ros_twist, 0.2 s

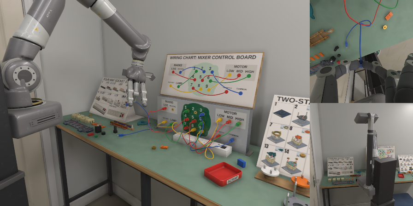R 444 -221 205, -19 13 -97, -73 -69 5, 4, tips 0 -16 159, 30 125 157, 0 11 160, -30 116 164. Base. Camera -404 -715 416, 90 39 -22, 39 -92 -1

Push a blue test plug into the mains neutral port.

twist: {linear: {x: -0.027, y: -0.001, z: 0.097}, angular: {x: 0.08, y: 0.08, z: 0.08}}
gripper: {position: 0.000}
thumb: {thumb_x: 0.000, thumb_y: 0.000, thumb_z: 0.000}
index: {index_x: 0.000, index_y: 0.000, index_z: 0.000}
middle: {middle_x: 0.000, middle_y: 0.000, middle_z: 0.000}
ring: {ring_x: 0.000, ring_y: 0.000, ring_z: 0.000}
cmd_vel: {linear: {x: 0.000, y: 0.000}, angular: {z: 0.00}}
